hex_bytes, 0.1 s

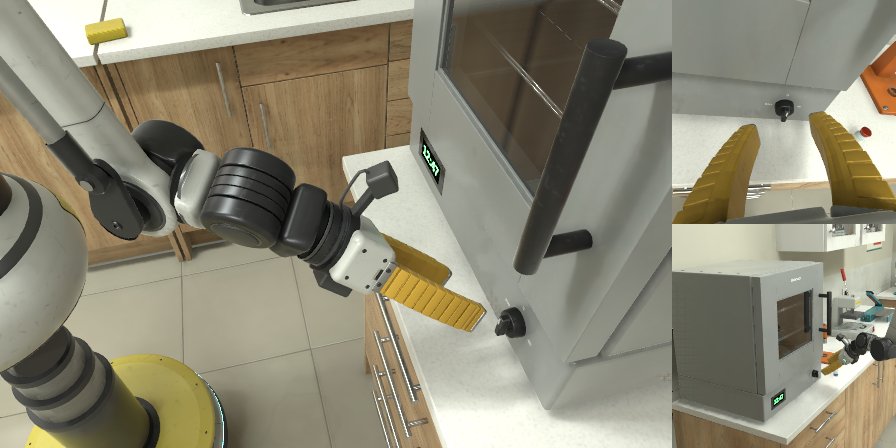R 115 477 326, 80 61 -1, 26 -36 -90, 61. Camera 1465, -3 73 68, 100 4 0

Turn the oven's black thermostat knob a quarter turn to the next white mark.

7FB8078367D880F81274A
